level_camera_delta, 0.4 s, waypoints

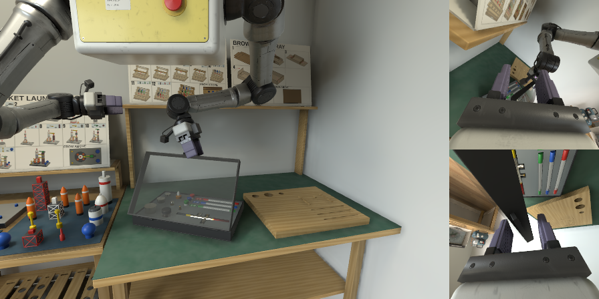R -99 185 760, 38 88 -28, 25 19 95, 46. L -387 32 848, 91 0 41, 35 -50 -79, 47. Base. Camera 422, 0 22 98, 100 -2 0

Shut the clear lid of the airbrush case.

R515552556473500508500 L500500500 B500500500
